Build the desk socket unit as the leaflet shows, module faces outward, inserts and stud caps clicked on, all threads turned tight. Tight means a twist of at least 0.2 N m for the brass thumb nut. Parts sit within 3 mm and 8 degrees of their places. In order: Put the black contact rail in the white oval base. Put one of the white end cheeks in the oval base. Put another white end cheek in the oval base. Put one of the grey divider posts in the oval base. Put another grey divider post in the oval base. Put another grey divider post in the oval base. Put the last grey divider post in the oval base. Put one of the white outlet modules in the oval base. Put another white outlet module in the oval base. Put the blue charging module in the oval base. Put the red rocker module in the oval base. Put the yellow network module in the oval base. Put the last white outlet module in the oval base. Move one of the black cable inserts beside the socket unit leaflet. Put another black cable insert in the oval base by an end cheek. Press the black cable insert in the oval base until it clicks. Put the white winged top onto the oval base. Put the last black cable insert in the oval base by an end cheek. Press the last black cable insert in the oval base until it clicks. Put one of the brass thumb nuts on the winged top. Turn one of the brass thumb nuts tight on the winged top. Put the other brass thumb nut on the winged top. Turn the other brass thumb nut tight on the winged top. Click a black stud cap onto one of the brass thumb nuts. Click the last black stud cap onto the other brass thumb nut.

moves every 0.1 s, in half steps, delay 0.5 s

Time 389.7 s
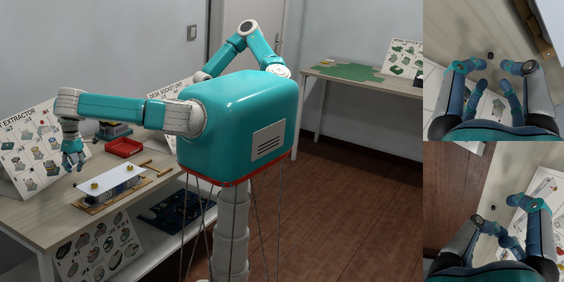C525 R494692711500600500451500587000t500518598i533500623m500519587r467500623e543591735 L373707630501600499589499454031t500522623i522500623m500478623r477500623e397619569

L502518498500498500500
L504536496502498500500
L504542498
L502534498
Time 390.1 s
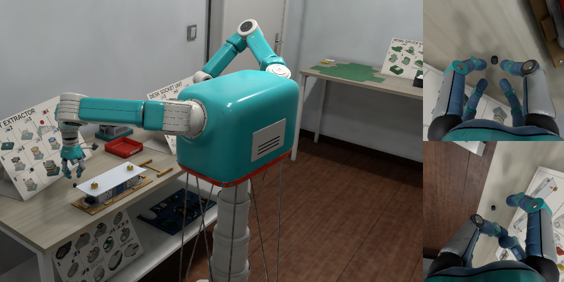C525 R494692711500600500451500587000t500518598i533500623m500519587r467500623e543591735 L372713630500600500590500456031t500522623i522500623m500478623r477500623e397624572

L502526498
L502518500
L502508500
hold
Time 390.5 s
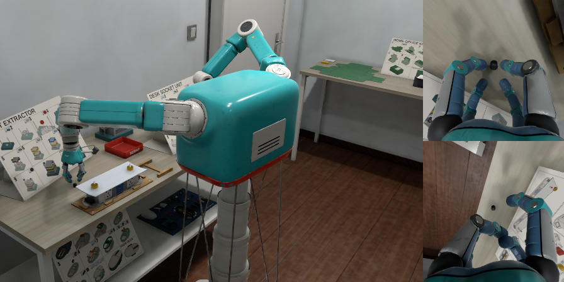C525 R494692711500600500451500587000t500518598i533500623m500519587r467500623e543591735 L372718630500600501590500457031t500522623i522500623m500478623r477500623e397627573

hold
Lt500496500i496500500m500504500r504500500
L500498498t500495500i495500500m500505500
Lt500495500i495500500m500505500r505500500
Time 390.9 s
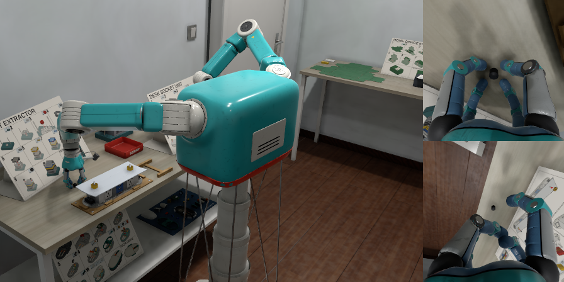C525 R494692711500600500451500587000t500518598i533500623m500519587r467500623e543591735 L373724630500600501590500457031t500522623i522500623m500478623r477500623e398631574

Lt500495500i495500500m500505500r505500500
Lt500495500i495500500m500505500r505500500
Lt500495500i495500500m500505500r505500500
Lt500495500i495500500m500505500r505500500
Lt500495500i495500500m500505500r505500500
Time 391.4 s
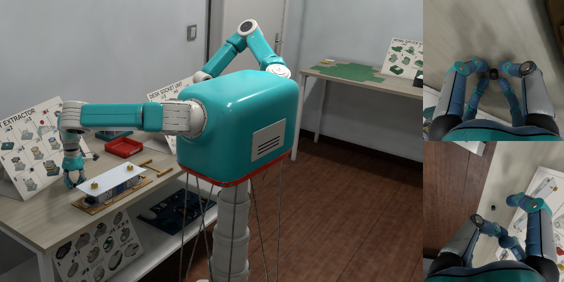C525 R494692711500600500451500587000t500518598i533500623m500520587r467500623e543591735 L372724630500600501590500457024t500519623i519500623m500481623r480500623e398632574

Lt500500499i494500500m500501500r505500500
Lt500499499i498500499m500502499r502500499
Lt500495497i493500496m500508496r507500496
Lt500490496i488500493m500514493r512500493
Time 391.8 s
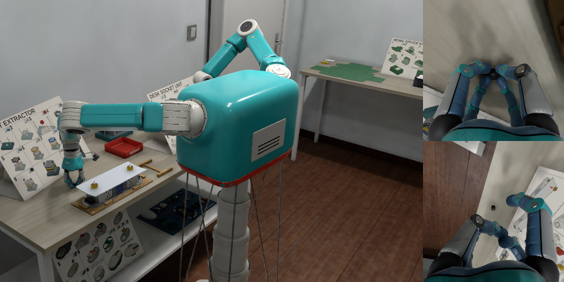C525 R494692711500600500451500587000t500518598i533500623m500519587r467500623e543591735 L372724630500600501590500457013t500513623i514500623m500486623r486500623e398632574

Lt500489495i485500491m500517491r516500491
hold
Li487500492
hold
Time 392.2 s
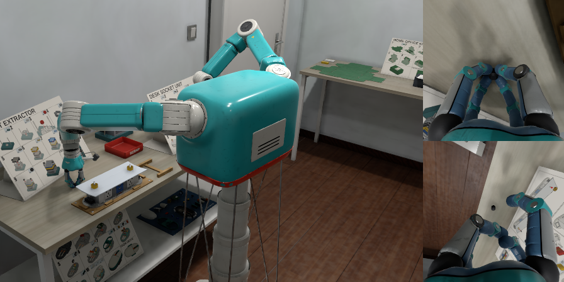C525 R494692711500600500451500587000t500518598i533500623m500519587r467500623e543591735 L372724630500600501590500457012t500512623i512500624m500487624r487500624e398632574

Li488500493
hold
hold
hold
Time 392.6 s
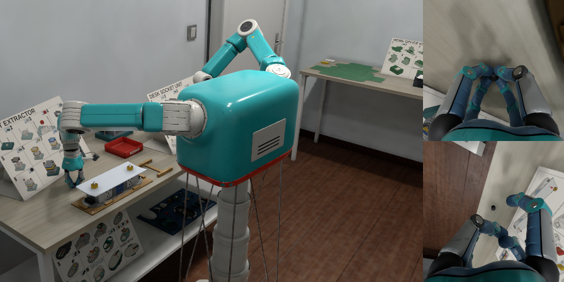C525 R494692711500600500451500587000t500518598i533500623m500519587r467500623e543591735 L372724630500600501590500457009t500510623i510500622m500488623r488500623e398632574

L502474500
L504450496
L515426483500498500500
L532412466500496500500
L543406451500494500500e500422434
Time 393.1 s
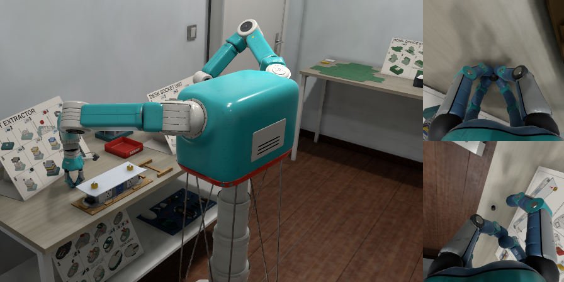C525 R494692711500600500451500587000t500518598i533500623m500519587r467500623e543591735 L372724630500600501590500457009t500510623i509500622m500488623r488500623e398632574

L551408445498494500500m499516491r516500491
L558422436498494500500m499516491
L566442426500492498500i489500494m499516491
L572470422500492498500m498516491
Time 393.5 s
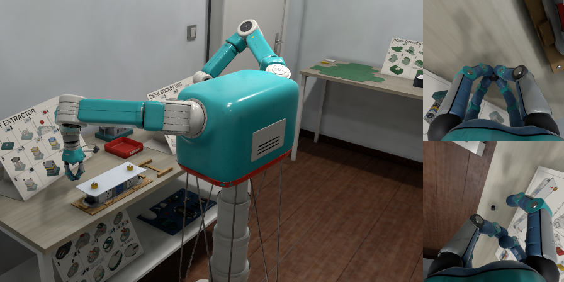C525 R494692711500600500451500587000t500518598i533500623m500520587r467500623e543591735 L375713628500600501590500457009t500510623i509500622m500488623r488500623e397625570

L570494424498494498500m498516491
L547520451m498516491
L519536481m498516491
L504528496m498516491
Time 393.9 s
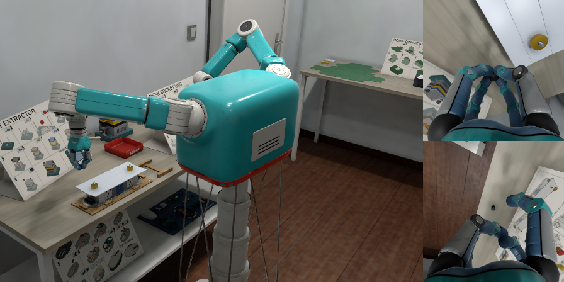C525 R494692711500600500451500587000t500518598i533500623m500519587r467500623e543591735 L386695615499600501592501462009t500510623i509500622m500488623r488500623e398609554

Lm498516491
L502498500m498516491
Lm498516491
L502498500m498516491
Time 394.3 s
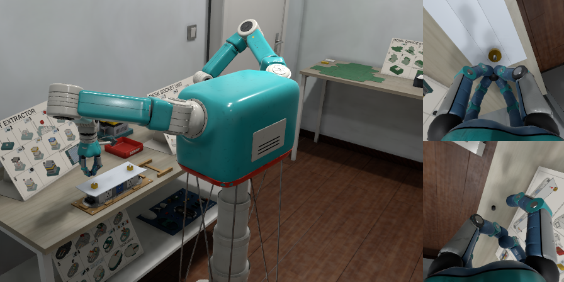C525 R494692711500600500451500587000t500518598i533500623m500519587r467500623e543591735 L398696602500600500594500465009t500510623i510500622m500488623r488500623e402606539

L508504504498500504500t499490495m498516491
L516510507496500506500t499490495m497516491e493502524
L512512505m497516491e495498518
L506510502t499490494m497516491r517500490
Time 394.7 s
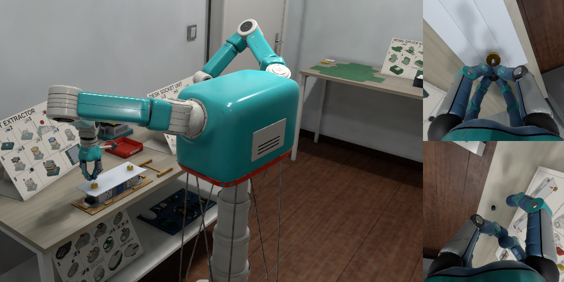C525 R494692711500600500451500587000t500518598i533500623m500519587r467500623e543591735 L398699602500600500594500465009t500510623i510500622m500488623r488500623e401608540

L502510498500500502500t499490494m497516491
L502510498t499490494m497516491
Lt499490495m497516491
Lt499490495m497516491
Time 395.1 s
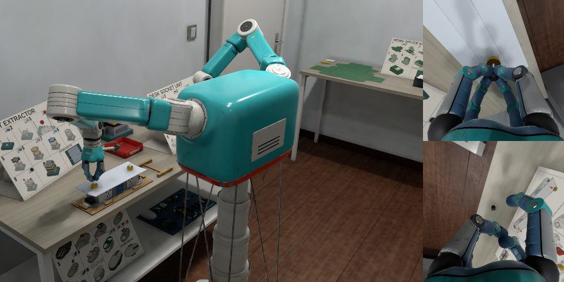C525 R494692711500600500451500587000t500518598i533500623m500519587r467500623e543591735 L400701603498600498594502465009t500510623i510500622m500488623r488500623e400608542

Lt499490495i490500495m497516491
Lt499490495m497516491
L500498500t499491495m497516491
L500504500500500498500t499491495i491500495m497515492r515500491
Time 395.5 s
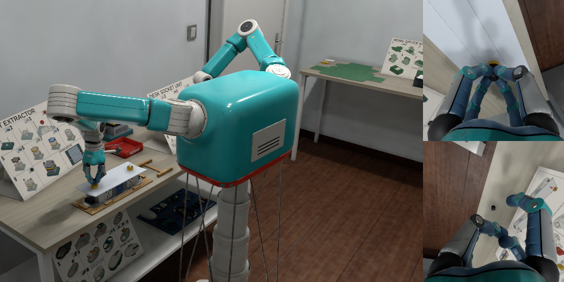C525 R494692711500600500451500587000t500518598i533500623m500519587r467500623e544591735 L400703603497600498594502465008t500510623i510500622m500488623r488500623e400609544

L500508500t499491495i492500496m497514492r515500492
L502510500500500498500t499492495m497514492r514500492
L502510500m497513492
L502512498t499491495m497514492
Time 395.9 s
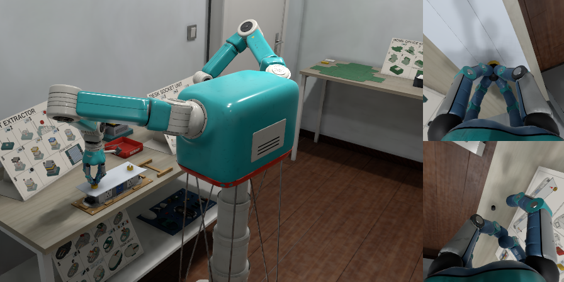C525 R494692711500600500451500587000t500518598i533500623m500519587r467500623e544591735 L400703603497600498594502465009t500510623i510500623m500488623r488500623e400609544

L502512500t499489494i489500494m497517490r520500488
L502512498t499487493i486500492m496520489r523500486
Lt499486492i485500491m496521487r523500485
L502506498t499486492m496522487r524500485
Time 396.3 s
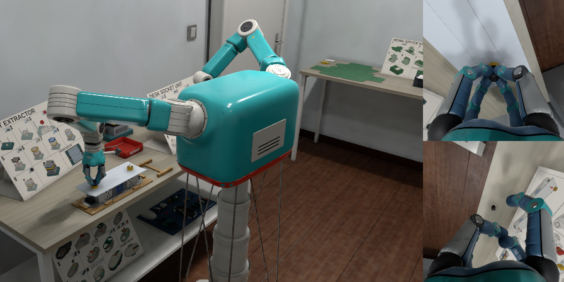C525 R494692711500600500451500587000t500518598i533500623m500520587r467500623e544591735 L400705603498600498594501465008t500510623i510500622m500489623r488500623e400610545

L502500498t499486492m496521487
L502494498t499486492m496521487
L502490498t499486492i486500492m496521487
L502490498t499487492m496521487r523500485
Lt499487492i487500492m496520487
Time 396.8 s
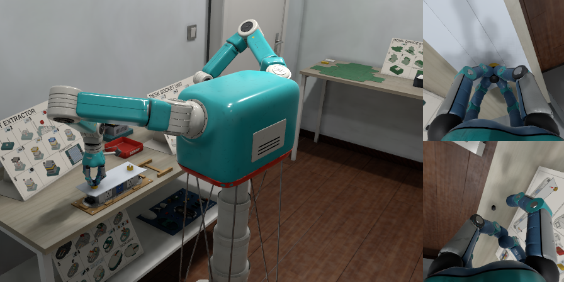C525 R494692711500600500451500587000t500518598i533500623m500519587r467500623e543591735 L400705603498600498594501465007t500510622i508500622m500489622r487500623e399610545

Lt499487493i487500493m496520488r522500487
Lt499488493i488500494m496519489r521500487
Lt499491495i491500495m498515492r516500491
Lt500497498i497500498m499505497r506500497
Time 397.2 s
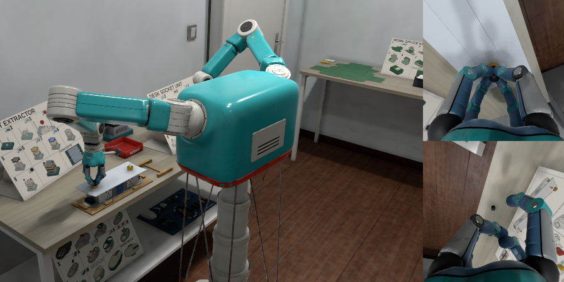C525 R494692711500600500451500587000t500518598i533500623m500519587r467500623e544591735 L400705603498600498594501465008t500510623i509500622m500489623r488500623e400610545

Lt500501500i501500500m500499500r499500500
Lt500502500i502500500m500498500r498500500
Lt500503499i503500499m500497499r497500499
Lt500504499i504500499m500497499r496500499
Lt500503500
Lt500503500i503500500r499500500
Lt500502501i503500501
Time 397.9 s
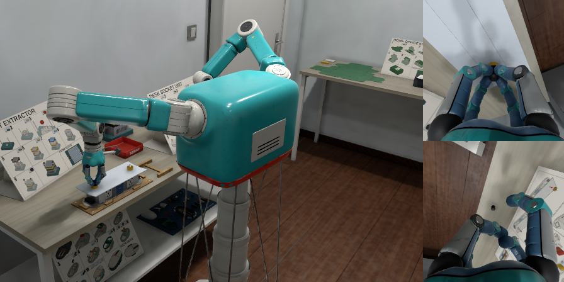C525 R494692711500600500451500587000t500518598i533500623m500519587r467500623e544591735 L400704603498600498594501465011t500511623i511500623m500487623r486500624e400610544

hold
L502496500i502500501m500499501
L500488500
L500478500
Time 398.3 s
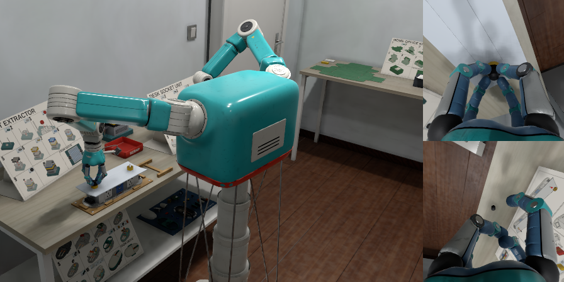C525 R494692711500600500451500587000t500518598i533500623m500519587r467500623e544591735 L400704603498600498594501465018t500515623i515500622m500484623r482500623e400610544

L502464498
L502458498
L500470500
hold
hold
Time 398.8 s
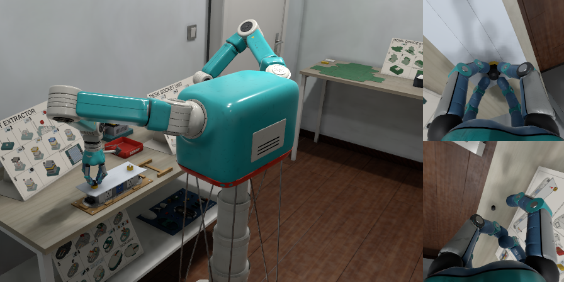C525 R494692711500600500451500587000t500518598i533500623m500519587r467500623e544591735 L400703603498600498594501465021t500517623i517500623m500483623r483500623e400609544

hold
L502498498 E498500
E483500
E455501
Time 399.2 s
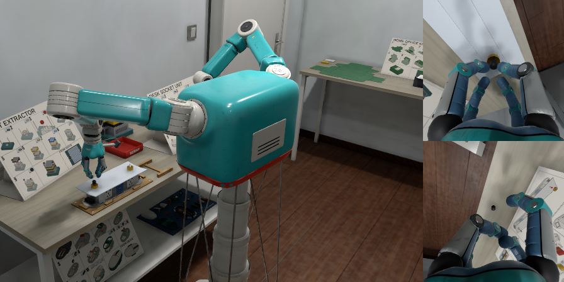C525 R494692711500600500451500587000t500518598i533500623m500520587r467500623e544591735 L400697603498600498594501465021t500517623i517500623m500483624r483500623e401606542

E420503
E390504
E372505
E369505
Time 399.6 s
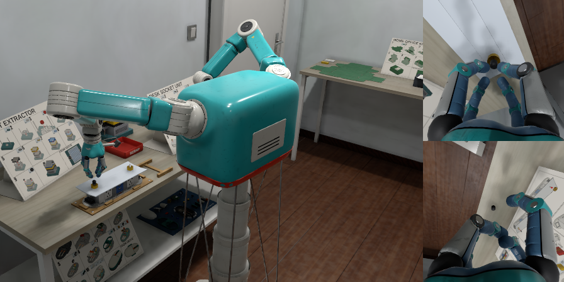C525 R494692711500600500451500587000t500518598i533500623m500519587r467500623e544591735 L400697603498600498594501465021t500517623i517500623m500483624r483500623e401606542

E381504
E408503
E444502
hold
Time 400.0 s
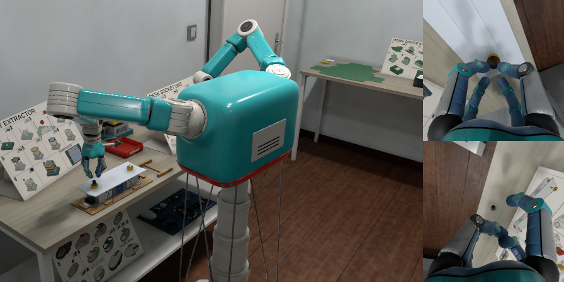C525 R494692711500600500451500587000t500518598i533500623m500519587r467500623e544591735 L400697603498600498594501465021t500517623i517500623m500483624r483500623e401606542

hold
hold
hold
hold
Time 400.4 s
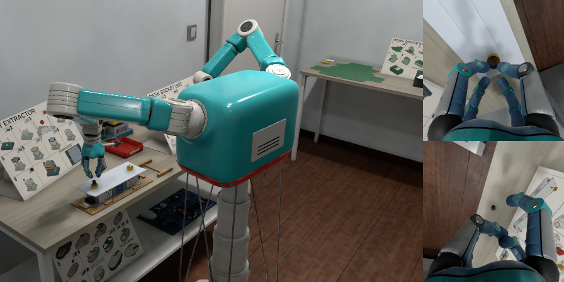C525 R494692711500600500451500587000t500518598i533500623m500519587r467500623e544591735 L400697603498600498594501465021t500517623i517500623m500483624r483500623e401606542

hold
Rt500504492m500500502
Rt500496504i505500502m500503513r494500502
Rt500470524i518500503m500517530r482500503
Rt500432529i531500502m500540536r469500502
Rt500426518i533500498m500549524r467500498
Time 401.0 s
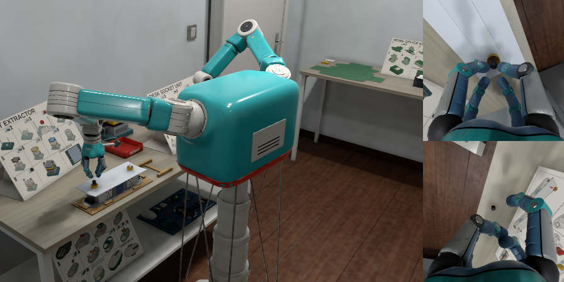C525 R494692711500600500451500587000t500518598i533500623m500519587r467500623e544591735 L400697603498600498594501465021t500517623i517500623m500483624r483500623e401606542

Rt500445503i523500496m500535508
Rt500468494i512500497m500520499r488500497
hold
hold
R505508513t500502499i496500500m500496500r504500500
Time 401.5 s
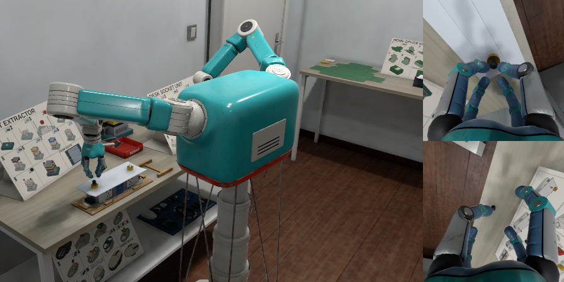C525 R494692711500600500451500587057t500473628i555500627m500544621r445500627e544591735 L400697603498600498594501465021t500517623i517500623m500483624r483500623e401606542

R509522529t500512500i488500500m500488500r512500500
R515538548m500488500
R518550561t500510499i490500499m500490499r510500499
R518560564t500506499i490500499m500489499r510500499
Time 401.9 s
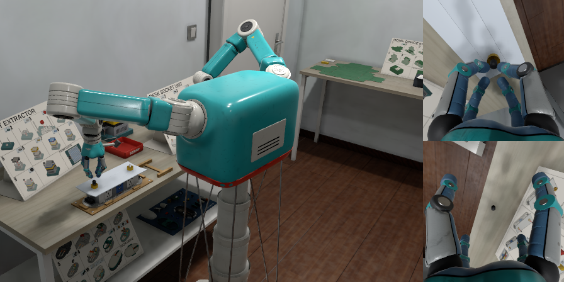C525 R494692711500600500451500587126t500429624i573500623m500572623r428500623e544591735 L400697603498600498594501465021t500517623i517500623m500483624r483500623e401606542

R517560559t500505500i489500500m500489500r511500500e521556522
R512554535t500505500i488500500m500488500r512500500
R506542512t500506500i488500500m500487500r513500500
R500522500t500507500i488500500m500488500r512500500
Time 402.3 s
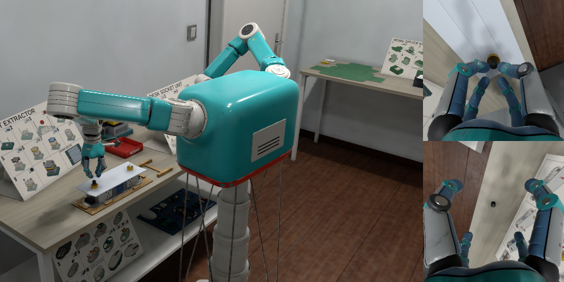C525 R496698719500600500451500587108t500439624i561500624m500561624r439500624e546594737 L400697603498600498594501465021t500517623i517500623m500483624r483500623e401606542

Rt500508500i488500500m500488500r512500500
Rt500508500i488500500m500488500r512500500
Rt500508500i488500500m500488500r512500500
Rt500512500i488500500m500488500r512500500
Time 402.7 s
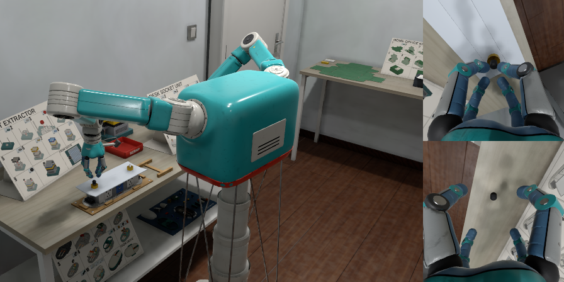C525 R499711729500600500451500587088t500446623i549500623m500548623r451500623e549605741 L400697603498600498594501465021t500517623i517500623m500483624r483500623e401606542

Rt500512500i490500500m500495500r507500500
R501512496t500512500i495500500m500495500r505500500
R501534491t500512500i496500500m500496500r504500500
R501542491500502503500t500505498i491500497m500490497r509500497
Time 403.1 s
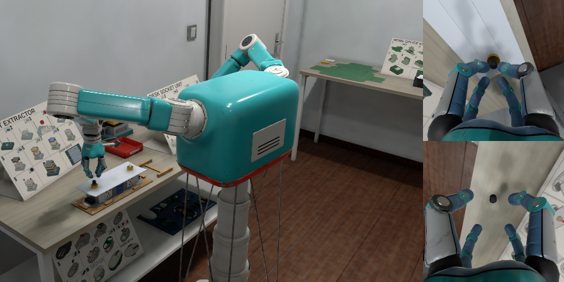C525 R499713729500600500451500587064t500456623i535500623m500534623r465500623e548607741 L400697603498600498594501465021t500517623i517500623m500483624r483500623e401606542

R501538496t500515494i476500489m500476489r525500489
R501530498500500500500t500505499i494500498m500494498r506500498
R501522498t500512496i488500494m500488494r512500494
R500512500t500495504i513500506m500513506r487500506
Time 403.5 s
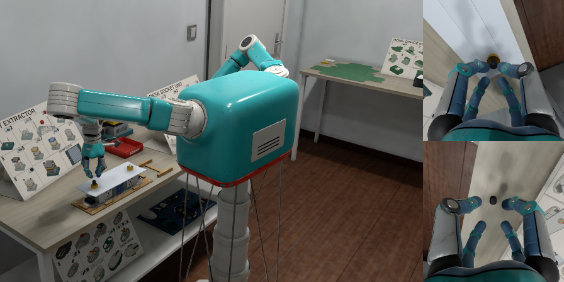C525 R499715728500600500451500587042t500470623i525500623m500525623r474500623e547608741 L400697603498600498594501465021t500517623i517500623m500483624r483500623e401606542

R500504500t500495503i512500505m500512505r488500505
R501502498i515500506m500515506r485500506
Ri507500502m500507502r493500502
Rt500501500i500500501m500500501r500500501
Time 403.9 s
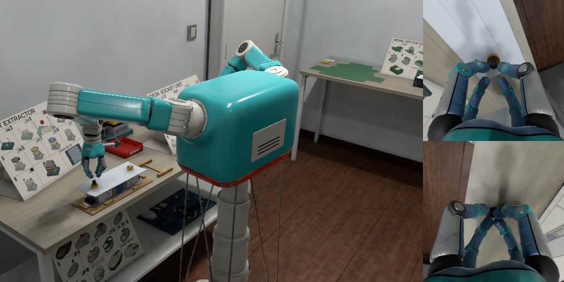C525 R499724727500600500452500588016t500482620i511500618m500511618r489500618e545614742 L400697603498600498594501465021t500517623i517500623m500483624r483500623e401606542

Rt500505500i494500500m500494500r506500500
hold
Rt500505500i493500499m500494499r506500499
Rt500505500i494500500m500494500r506500500
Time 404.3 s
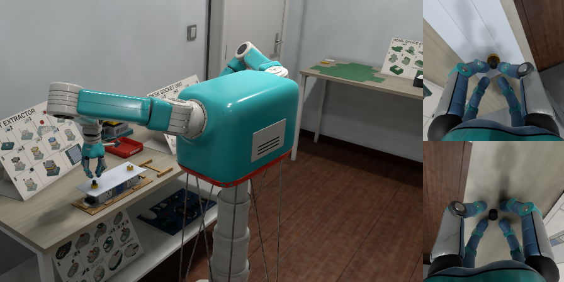C525 R499725727500600500452500588031t500478623i522500623m500522623r477500623e544616741 L400697603498600498594501465021t500517623i517500623m500483624r483500623e401606542

Rt500505500i494500500m500494500r506500500
Rt500505500i495500500m500495500r505500500
Rt500505500i494500500m500494500r506500500
Ri494500500r506500500
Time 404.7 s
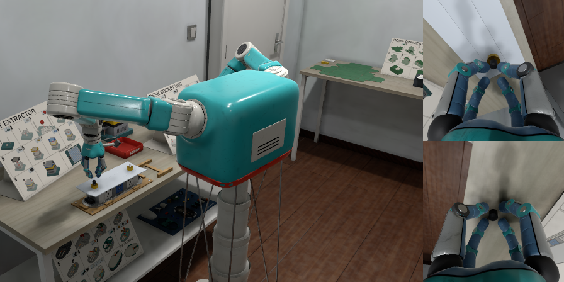C525 R499725727500600500452500588023t500482623i518500624m500518624r481500624e544616741 L400697603498600498594501465021t500517623i517500623m500483624r483500623e401606542

Rt500503498i495500497m500495497r505500497
Rt500507496i490500494m500490494r510500494
Rt500510493i485500490m500485490r515500490
Rt500510494i485500491m500484491r516500491
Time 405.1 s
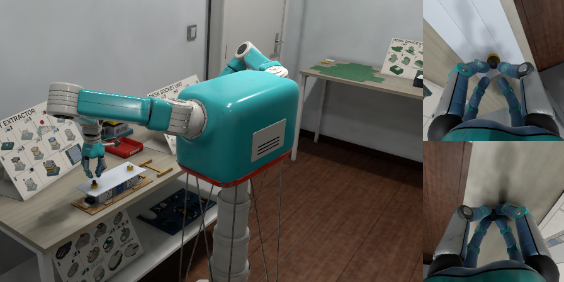C525 R499725727500600500452500588012t500488624i513500624m500513624r487500624e544616741 L400697603498600498594501465021t500517623i517500623m500483624r483500623e401606542

Rr515500491
Rm500485492
hold
hold
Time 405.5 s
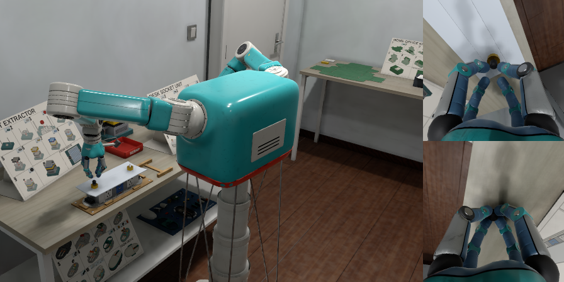C525 R499725727500600500452500588009t500489623i511500623m500512623r488500623e544616741 L400697603498600498594501465021t500517623i517500623m500483624r483500623e401606542

hold
R501472498 L508476503500502500500
R496448495e507462497 L516450509501504498500
R468434475500498500500 L527420514503508500500
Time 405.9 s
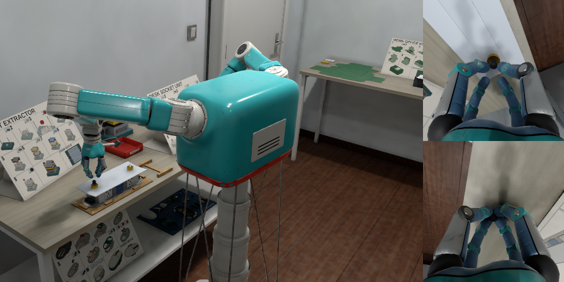C525 R499725727500600500452500588009t500489623i510500623m500511623r489500623e544616741 L400697603498600498594501465021t500517623i517500623m500483624r483500623e401606542

R440434450500496500500 L532400517503512500500
R420440434500494500500 L533392519500512500500
R410448429500494500500e425482464 L534390521498512499500e515454503
R405460426500494500500e416490456 L535388523500512497500e515454506
R403470422500494500500e415502450 L537388521501512498500e515458506
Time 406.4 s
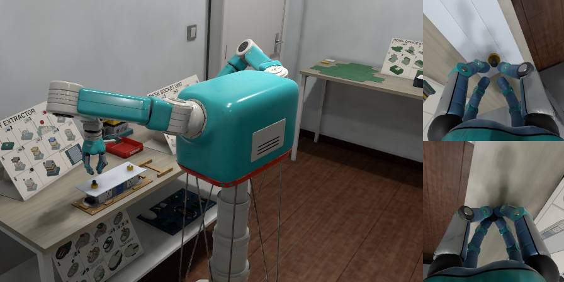C525 R498720727499600500452500588009t500489623i510500623m500511623r489500623e545612741 L401692604499600498593501464021t500517623i517500623m500483624r483500623e402604541

R403484422500494500500e416516446 L536390518501512498500e514462508
R407492427500494500500e421524442 L533396519501512498500e514464512
R425496440500496500500e436522448 L527416517501510498500
R448498456 L519440511500506500500
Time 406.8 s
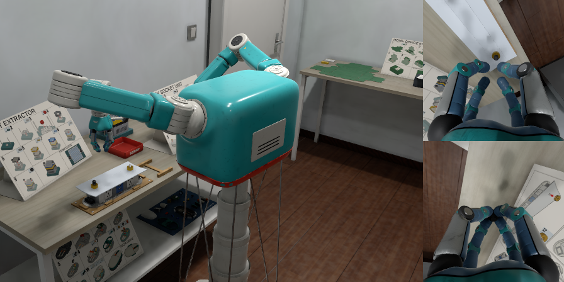C525 R482707715499600500449500586009t500489623i510500623m500511623r489500623e533606736 L408670608499600499590501456021t500517623i517500623m500483624r483500623e405595539

R475496477499498502500 L511466505498504499500
R493498493
R500498500 L503496500500500500500
R500498500502500501500
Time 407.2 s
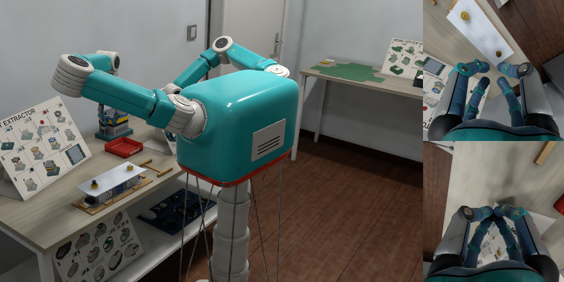C525 R461704699500600500445500583009t500489623i510500623m500511623r489500623e515609724 L416646612500600500585501447021t500517623i517500623m500483624r483500623e408587541

L501498498
hold
hold
hold
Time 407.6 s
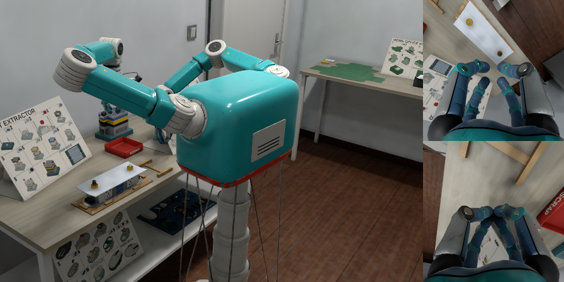C525 R454704693500600499444500583009t500489623i510500623m500511623r489500623e509611719 L418638614500600500583500444021t500517623i517500623m500483624r483500623e409584542

B499500504
B496500516
B493500535
L505496494 B490500551
R501496496 B487502560
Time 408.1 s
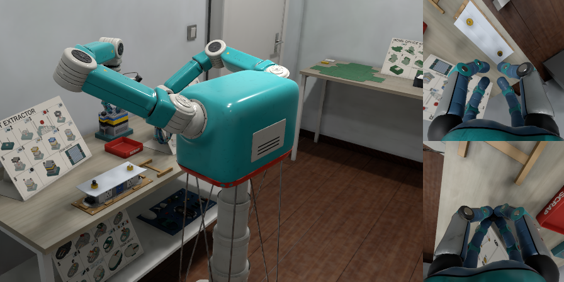C525 R453704693500600500444500583009t500489623i510500623m500511623r489500623e509611719 L418638614500600500583500445021t500517623i517500623m500483624r483500623e410584542

R500498497 L500498497 B486504566
B487505570
B489507566
B491509555
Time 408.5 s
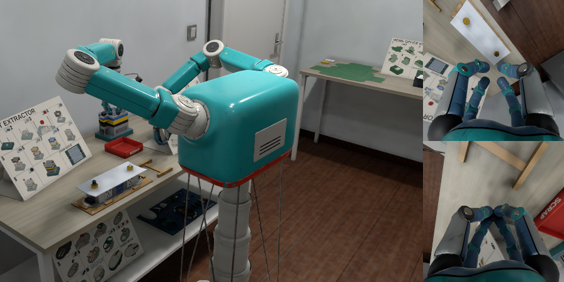C525 R451704689500600500440500580009t500489623i510500623m500511623r489500623e505611718 L420638609500600500586500449021t500517623i517500623m500483624r483500623e414584536

B494511539
R500498503 L500498503
hold
R502498503 L500498503
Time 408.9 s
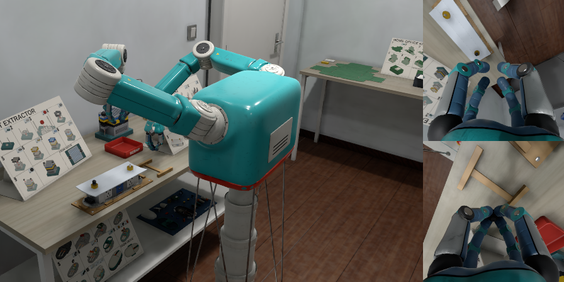C525 R445704673500600500428500569009t500489623i510500623m500511623r489500623e493611710 L427638589500600500593500463021t500517623i517500623m500483624r483500623e433584517

R506496501
hold
hold
hold
